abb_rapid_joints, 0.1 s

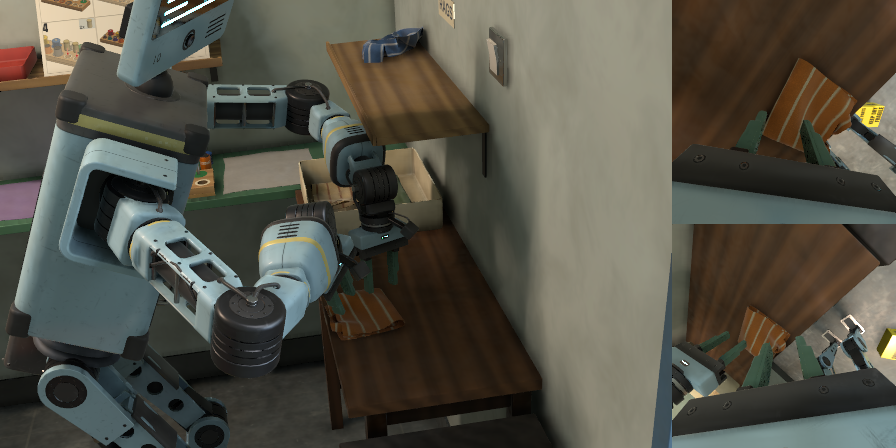R joints 89 63 -76 138 -112 71 112, 385 -184 135, 24 31 -92, -57 -72 -39, 33. L joints 107 10 -101 85 -94 72 11, 479 -22 62, -2 -9 -100, -91 -42 5, 48. Torso joints 433. Base. Camera 251 -1578 994, 8 89 -45, 99 -13 -8
T_ROB_R: MoveAbsJ [88.6,62.9,-75.7,137.7,-111.9,71.0,112.2], vmax, fine, tool0;
T_ROB_R: g_MoveTo 33.3;
T_ROB_L: MoveAbsJ [106.8,9.8,-101.4,85.1,-93.8,72.2,11.2], vmax, fine, tool0;
T_ROB_L: g_MoveTo 47.9;
Set_torso [432.7];
Set_base [0.0,0.0,0.0];

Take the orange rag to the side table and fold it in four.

T_ROB_R: MoveAbsJ [88.5,63.0,-75.7,137.7,-111.9,70.9,112.2], vmax, fine, tool0;
T_ROB_L: MoveAbsJ [106.4,5.8,-102.1,79.4,-92.5,74.3,1.4], vmax, fine, tool0;
Set_base [0.2,-0.2,0.0];
